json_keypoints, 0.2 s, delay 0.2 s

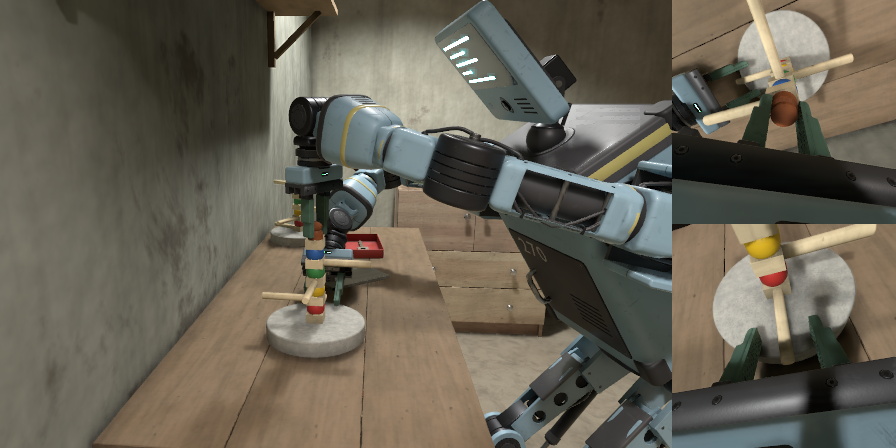R 555 -109 828, 26 80 -54, 95 -31 0, 53. L 579 -33 997, 0 0 -100, 75 66 0, 27. Base. Camera 705 884 1225, -17 -96 -23, -98 18 0
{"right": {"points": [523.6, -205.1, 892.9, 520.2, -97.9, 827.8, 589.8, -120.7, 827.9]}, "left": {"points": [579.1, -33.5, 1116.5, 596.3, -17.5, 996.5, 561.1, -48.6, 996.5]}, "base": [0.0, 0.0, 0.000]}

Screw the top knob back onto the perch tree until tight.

{"right": {"points": [522.9, -204.8, 883.5, 518.8, -99.2, 815.9, 588.5, -121.7, 816.2]}, "left": {"points": [579.3, -33.6, 1116.5, 593.6, -20.5, 996.5, 564.4, -46.2, 996.5]}, "base": [0.1, 0.0, 0.000]}
